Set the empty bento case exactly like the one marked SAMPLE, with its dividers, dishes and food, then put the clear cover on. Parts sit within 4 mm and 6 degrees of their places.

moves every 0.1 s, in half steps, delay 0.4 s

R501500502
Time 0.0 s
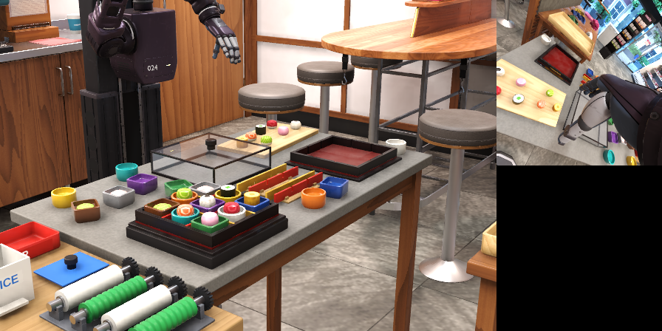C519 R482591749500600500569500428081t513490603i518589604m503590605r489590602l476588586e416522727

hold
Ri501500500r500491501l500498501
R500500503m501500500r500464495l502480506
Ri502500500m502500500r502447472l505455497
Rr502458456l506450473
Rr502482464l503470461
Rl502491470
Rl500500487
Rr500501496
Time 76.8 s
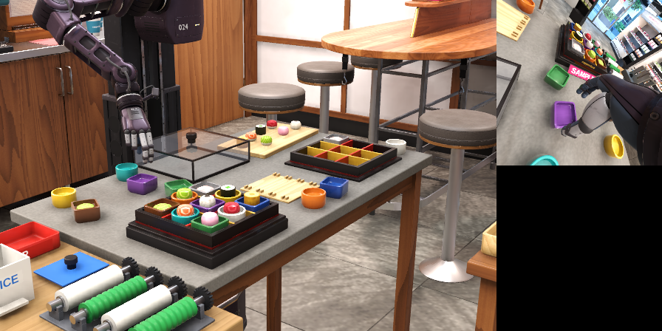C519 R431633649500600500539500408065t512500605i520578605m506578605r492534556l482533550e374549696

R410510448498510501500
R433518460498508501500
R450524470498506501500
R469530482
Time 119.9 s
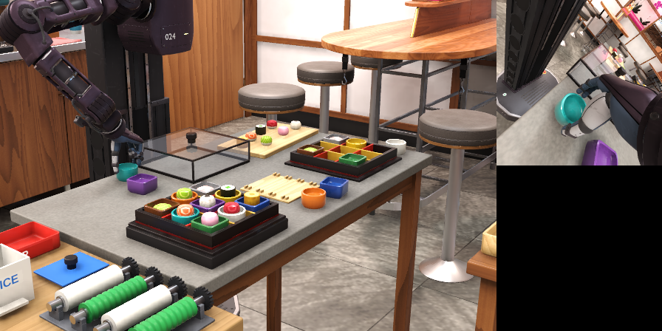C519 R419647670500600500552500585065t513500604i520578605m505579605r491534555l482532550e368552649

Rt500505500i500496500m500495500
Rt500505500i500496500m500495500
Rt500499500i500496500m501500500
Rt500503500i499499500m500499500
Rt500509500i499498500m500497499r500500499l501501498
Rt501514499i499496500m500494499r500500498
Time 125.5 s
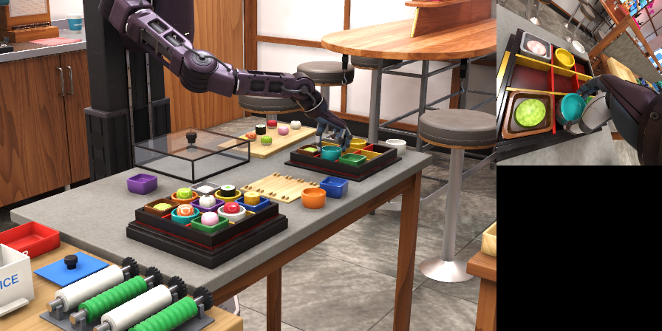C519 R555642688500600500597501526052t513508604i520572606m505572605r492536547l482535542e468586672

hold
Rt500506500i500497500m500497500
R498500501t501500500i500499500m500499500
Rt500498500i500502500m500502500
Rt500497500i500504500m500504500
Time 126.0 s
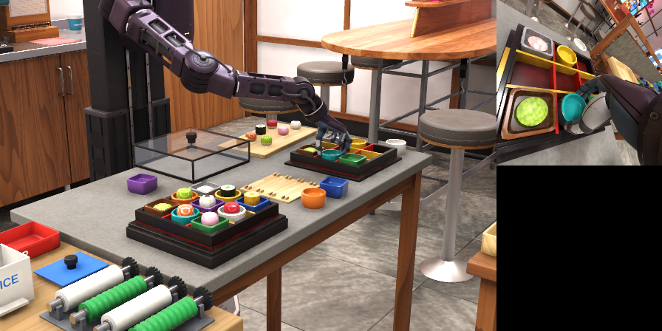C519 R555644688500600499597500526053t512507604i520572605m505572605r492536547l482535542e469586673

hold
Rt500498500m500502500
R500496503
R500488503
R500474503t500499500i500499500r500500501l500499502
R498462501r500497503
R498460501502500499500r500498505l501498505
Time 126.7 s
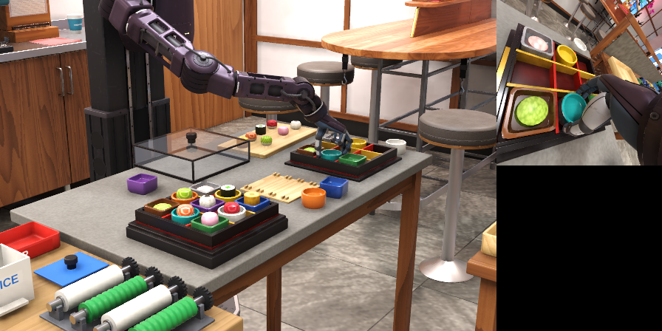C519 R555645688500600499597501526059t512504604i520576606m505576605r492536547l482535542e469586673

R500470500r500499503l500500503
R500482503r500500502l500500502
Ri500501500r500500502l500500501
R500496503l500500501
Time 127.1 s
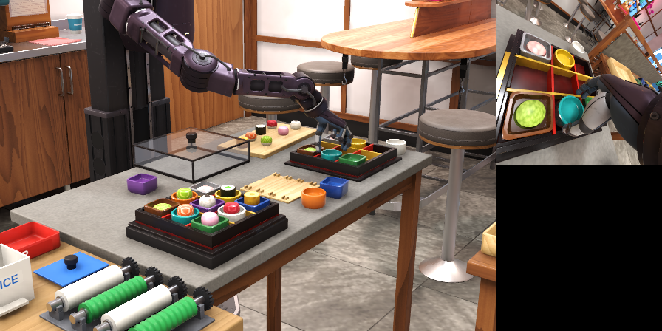C519 R555640688500600500597501526060t512503604i520575605m505576605r492535549l481534544e468585671

Rr500500502l500500501
Rr500500502l500500501
Rl501499502 B500501500
B500509502
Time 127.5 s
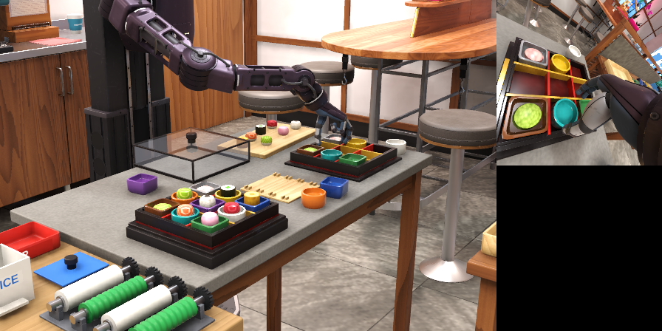C519 R555636688500600500597500526060t512503604i520575605m505576605r492534552l482534547e468584670

B500521504
B500529505
B500525504
hold
hold
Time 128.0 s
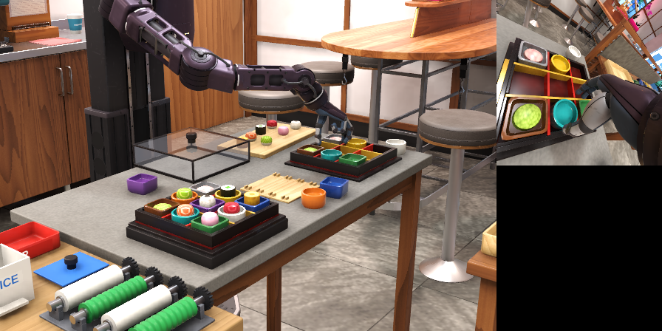C519 R555636689500600501596500526061t512503604i520576606m505576605r492533555l482533550e469584671

hold
hold
hold
hold
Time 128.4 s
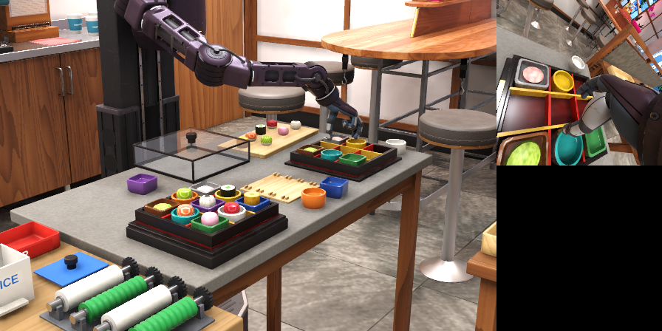C519 R564636700500600500596501527061t512503604i520576606m505576605r492533555l482533550e476584679

hold
hold
R489490496500498500500t501498500i500502500m500502500
R475480493500496500500
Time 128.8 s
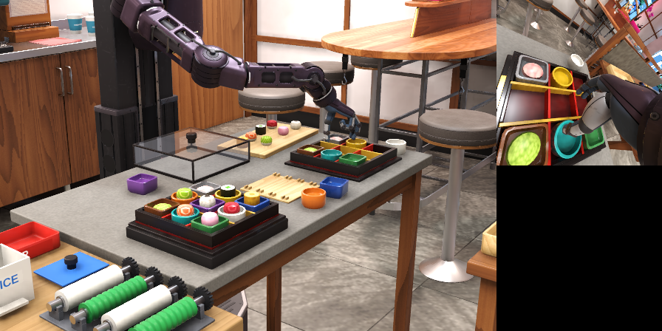C519 R562636697500600500596500527061t512503604i520576606m505576605r492533555l482533550e475584678

R447480482500492500500m500502500
R417486472500486500500t500499500
R391492460500482500500
R377496453500480500500
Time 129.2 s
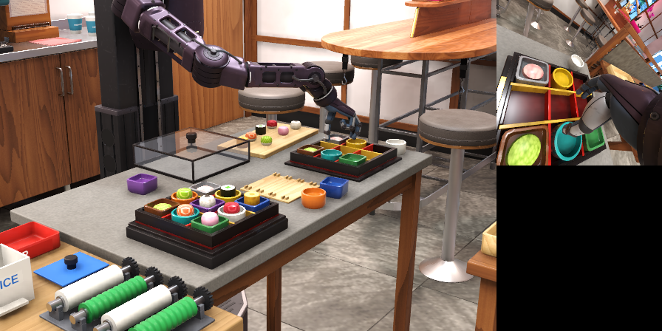C519 R562636698500600500596500528061t512502604i520576606m505576605r492533555l482533550e475584678

R371498453500480500500
R370500454501478502500
R373500454501478502500e386480448
R373500454500478503500e384472455
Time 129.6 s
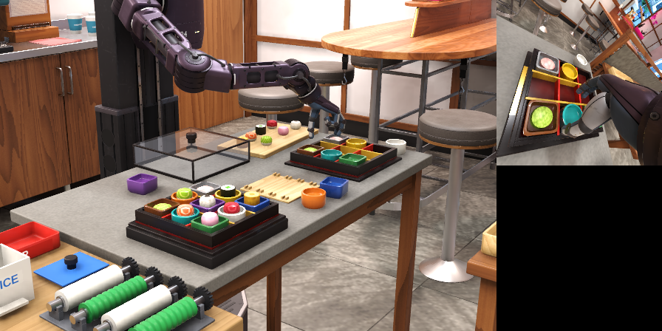C519 R548633692500600500594500535065t513501605i520578606m505578605r492533555l482533550e462585666

R373500454500480503500e382468465
R371502453501480502500
R371500453501478502500
R371500453500478500500
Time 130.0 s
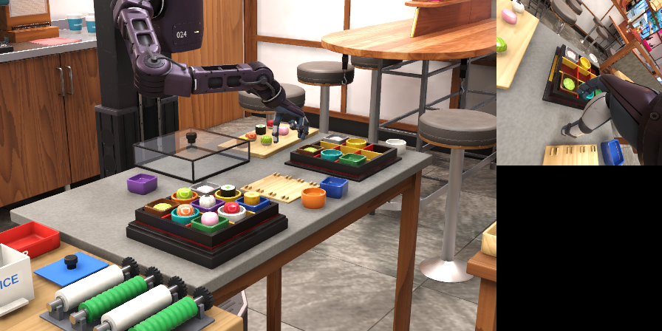C519 R523632682501600500588499548065t513501605i520578606m505578605r492533555l482533550e439584653

R373500451500478500500
R373500451501478502500
R374500453500478503500
R374500453498480501500
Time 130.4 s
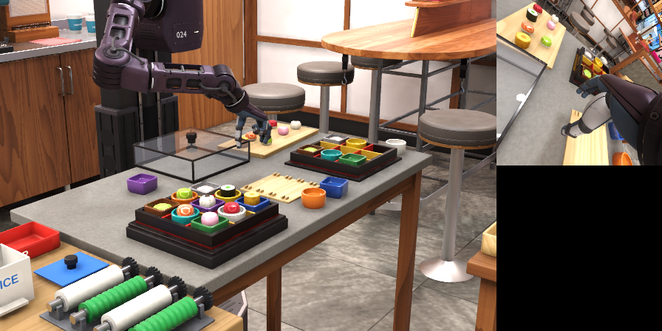C519 R498633673501600500580500560065t513501605i520578606m505578605r492533555l482533550e416577648

R373500451500480500500
R373500451500480500500
R377504453501478502500
R383510456500480503500
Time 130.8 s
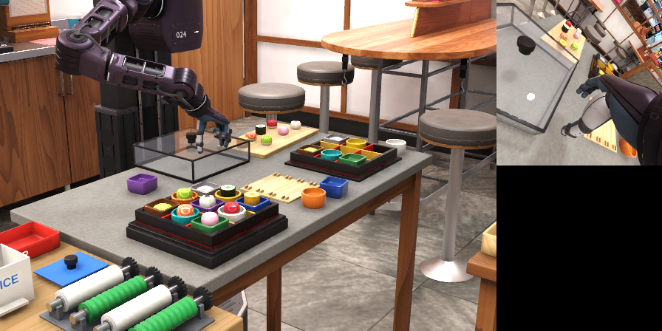C519 R473633663501600500570500571065t513501605i520578606m505578605r492533555l482533550e396568649

R405522464498484501500
R428534472498488501500
R460540484500492500500
R485536495
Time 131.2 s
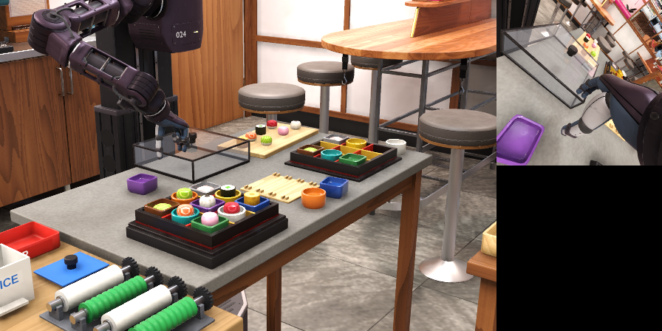C519 R448633654501600500560499580065t513501605i520578606m505578605r492533555l482533550e382557653

R500522500
hold
R503500503
hold
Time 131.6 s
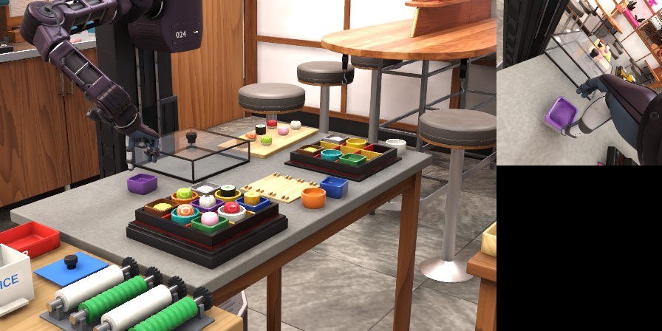C519 R432639648501600500553499585065t513501605i520578606m505578605r492533555l482533550e379554654

hold
hold
hold
R503498500
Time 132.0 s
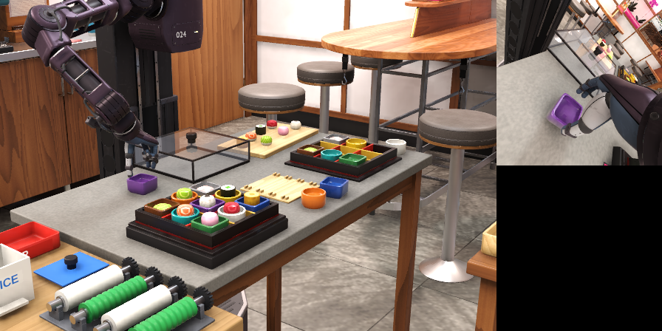C519 R432641647501600500553499585065t513501605i520578606m505578605r492533555l482533550e380556654

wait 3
R503512503
R503524503498500501500
R503530503
R501526502
R501516502
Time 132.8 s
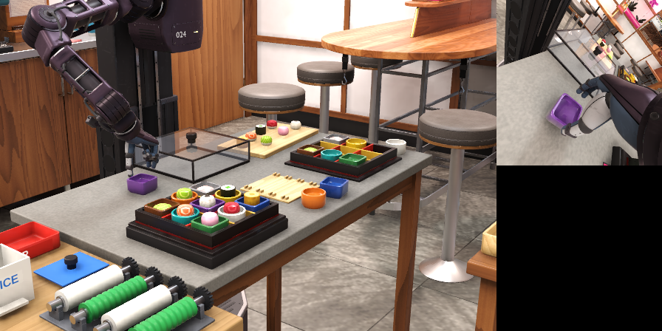C519 R432641647501600500553500585065t513501605i520578606m505578605r492533555l482533550e380556654

hold
hold
hold
R501500502t500505500i500496500m500495500
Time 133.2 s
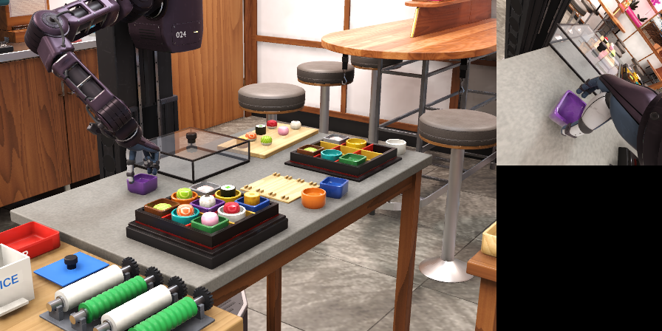C519 R433646647500600500553500585065t513501605i520578606m505578605r492533555l482533550e381559653

hold
Rt500505500i500496500m500495500
Rt500505500i500496500m500495500
Rt499500500i500496500m500499500
Rt500502500i499500500m500499500
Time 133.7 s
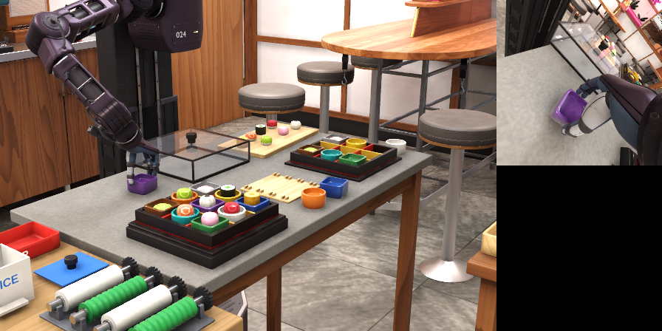C519 R433647647500600500553500585060t513503605i520576606m505575605r492533555l482533550e382560653

Rt500508500i499498500m500497500r500500499l500500499
Rt501513500i499496500m500495499r500500497l500500498
R501490502t501513500i500495500m500494499l501500498
R501474502t501513499i500494500m500493499l501500498
R501446502r500500498l501500498
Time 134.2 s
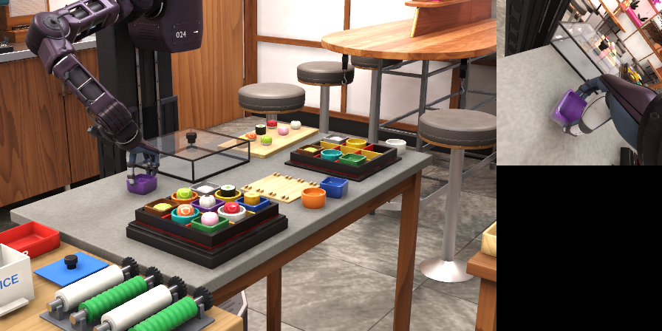C519 R433647647500600500553500585056t513504604i520573605m505573605r492533555l482533550e382560653

R501416502t500512499r500500498l500500498
R526408512500508500500r500500498l500500498
R567426529500524500500
R605454544500538500500r500500498l500501498
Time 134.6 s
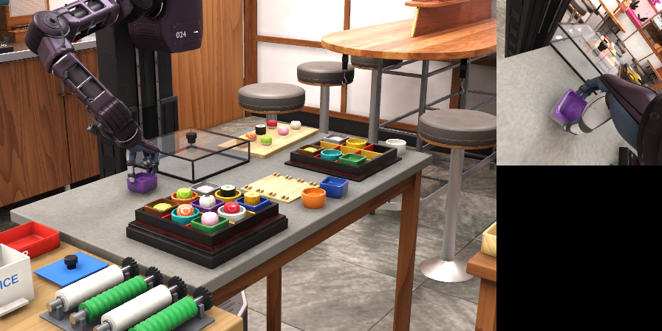C519 R433645647500600500553500585054t513506605i520573605m505573605r492533552l483533547e381559653

R624478551502544499500
R628492553502546499500
R629498554502548499500r500501499l500501499e553552478
R631500556502548499500
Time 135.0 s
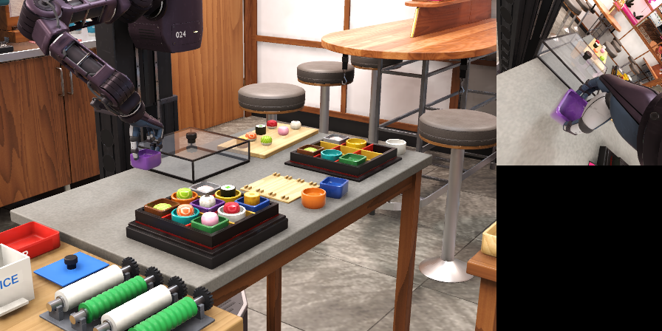C519 R438630649500600499558501581054t513507605i520573605m506573605r492533550l482533545e378551655

R632500555500548500500
R631500556500548500500
R631500556499548498500r499501499l500501500
R632500555499548498500
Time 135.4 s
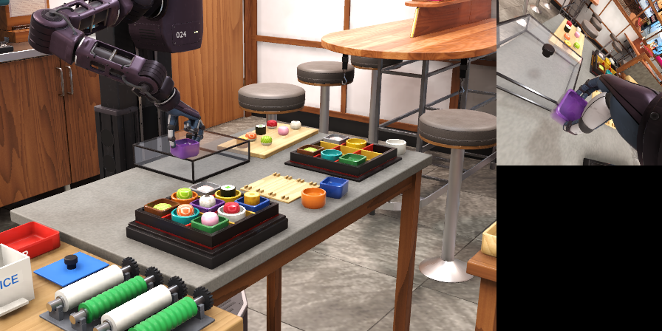C519 R462627659499600499580501560054t513507605i520573605m506573605r492533548l482534544e385559651

R631500553499548498500
R629500554500548500500
R629500554499548498500
R629500554499548498500
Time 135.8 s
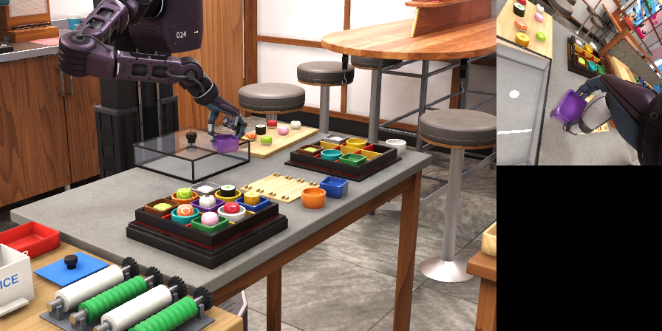C519 R487627670499600500595501532054t513507605i520573605m506573605r492534548l482535543e402572648

R629500554499548498500e642534560
R629500557500548500500e649496556
R629500557498548501500e652462553
R628502556498548501500e652440562
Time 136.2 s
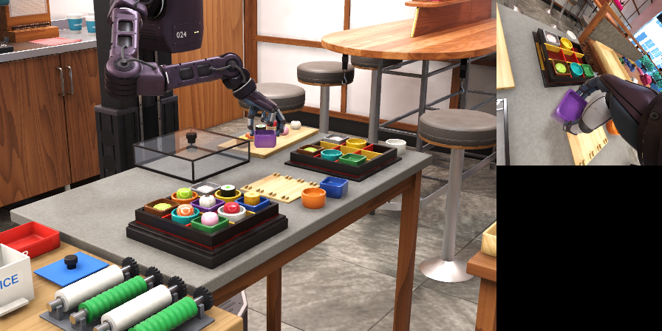C519 R513627680499600500600501500054t513507605i520573605m506573605r491535547l482535543e428587653

R625504553498546501500e645432578
R613510548497542500500e624442594
R596518541497536500500e599458602
R567524529499526498500e568476587
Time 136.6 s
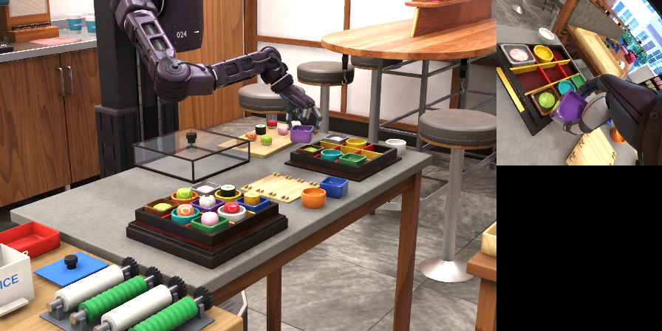C519 R538627691500600501595501469054t513507605i520573605m506573605r491535547l482535543e457588664

R537528515499516498500
R512526505
hold
hold
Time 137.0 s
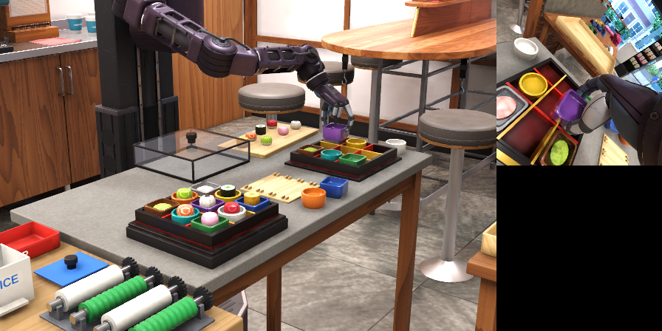C519 R561629700499600500582501443054t513507605i520573605m506573605r491535547l482535543e481577681

hold
hold
hold
hold
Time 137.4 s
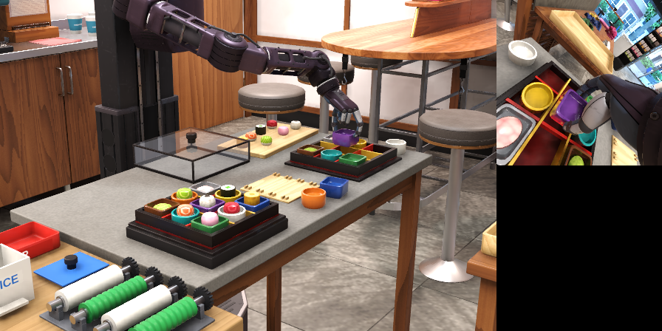C519 R566634702500600500578500438054t513507605i520573605m506573605r491535547l482535543e486577689

R496498501
hold
hold
R497498503
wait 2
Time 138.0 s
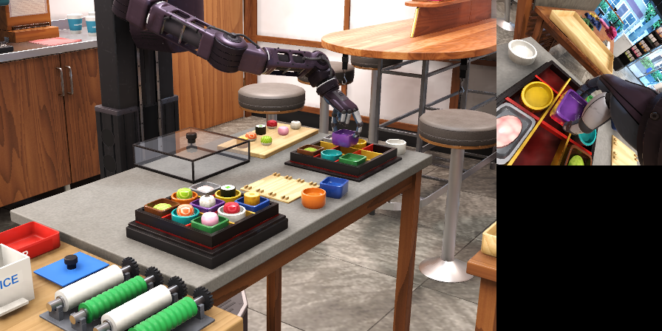C519 R566634702500600500578500438054t513507605i520573605m506573605r491535547l482535543e486577689

R498508501
R497520500
R497530500
R498534501
R497532503
R498528501
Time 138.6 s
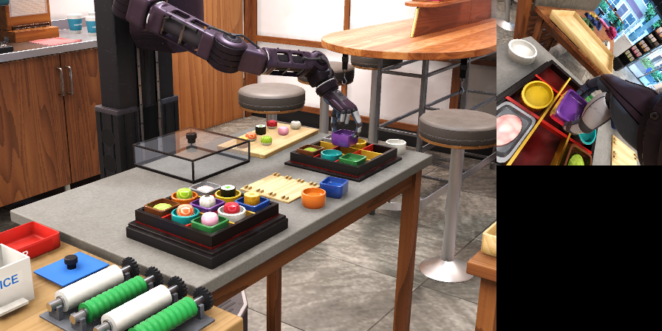C519 R565635702500600500578500438054t513507605i520573605m506573605r491535547l482535543e485577689

R498518501
R500512503
R500504503
hold
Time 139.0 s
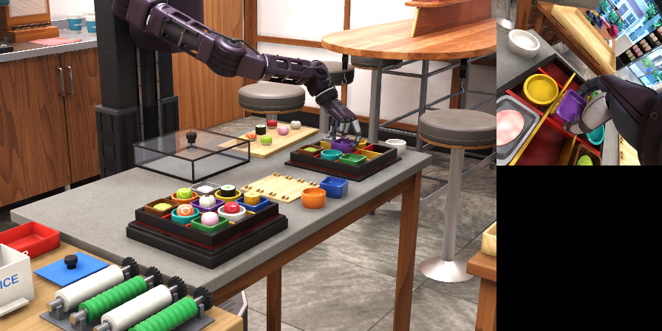C519 R565641702500600500578500438054t513507605i520573605m506573605r491535547l482535543e485580691

hold
R498500501t500506500i500497500m499496500r500501500
Rt499500500i500499500m500499500r500500499
Rt500498500i500502500m500502500r500499500
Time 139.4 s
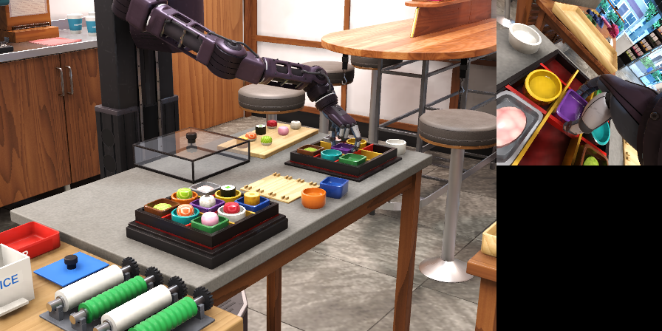C519 R565644702500600500578500438054t513507605i520573605m506573605r491535547l482535543e485582693

Rt500496500i500505500m500504500r500499500
Rt500496500i500505500m500505500
Ri500502500
Rm500503500r500501500
Rm500501500r500500502l500499502
R498494501r500501504
R498486501i500501500r500499503l501498504
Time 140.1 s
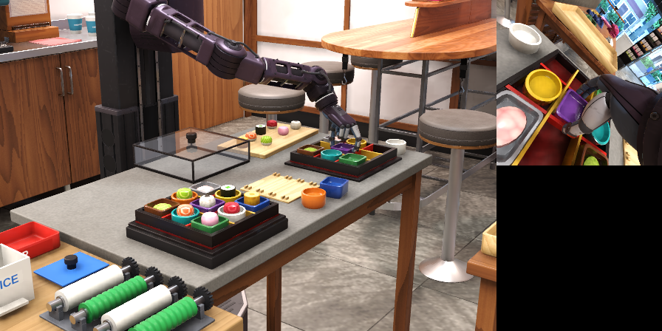C519 R565644702500600500578500438062t513502605i520577606m505576605r491534547l482535543e485582693

R498474501r500500502l500499503
R500464503r500498503l500500503
R500464503l500500502
R498470501r500499502
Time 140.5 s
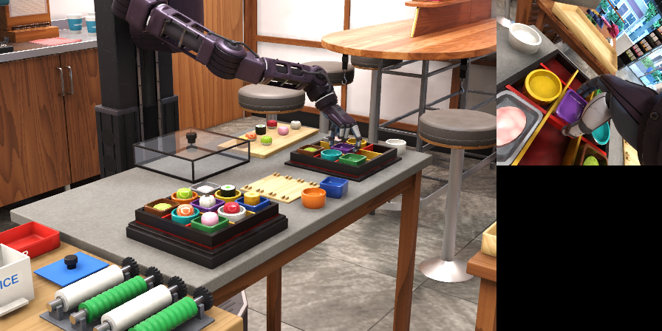C519 R565644702500600500578500438065t512501604i520577606m505579605r492535550l482534545e485582693

R498480501r500500502
Rl500500501
hold
Rr500501501
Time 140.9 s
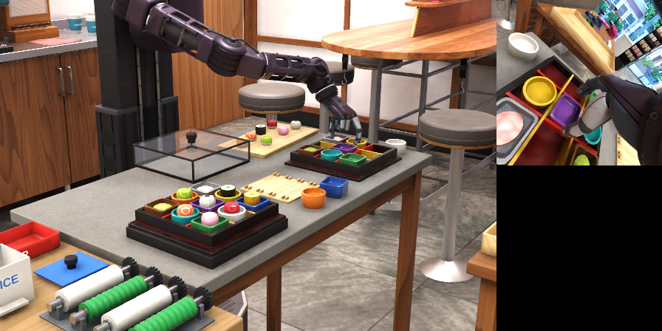C519 R565638702500600500578500438065t512501604i520578606m505579605r492533553l482533549e485580690

Rl501499501
hold
B500500505
B500499513
B499498523
B499498533
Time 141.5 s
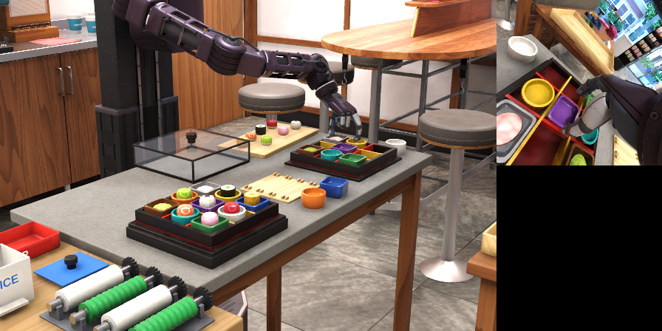C519 R565636702500600500578500438065t512501604i520578606m505579605r492534555l482533550e485579689

B498498542
B498497550
B498496556
B498496563
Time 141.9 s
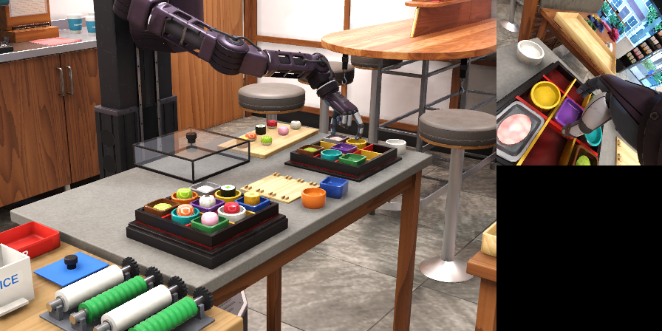C519 R567636706500600500580500440065t512501604i520578606m505579605r492534556l482532550e487579691

B498495569
B498495574
B498495577
B497495581
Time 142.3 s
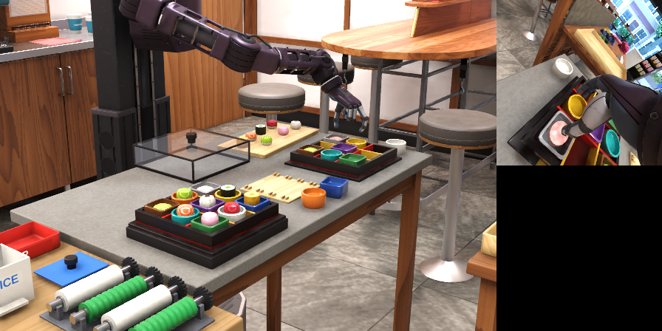C519 R572636726500600500588500453065t512501604i520578606m505579605r492534556l482532550e495579699

B497495583
B497495583
B498495581
B498495579
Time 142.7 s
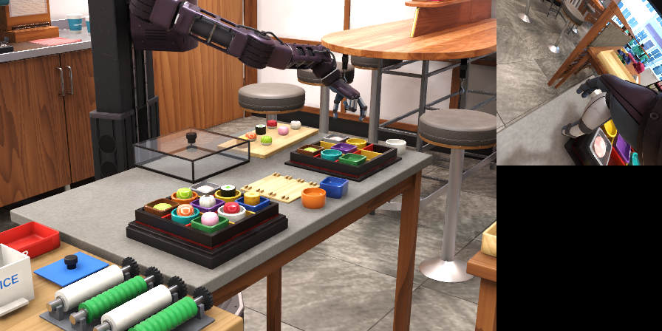C519 R575636755500600500596500473065t512501604i520578606m505579605r492534556l482532550e505579713

B498495576
B497495573
B498495567
B498496561
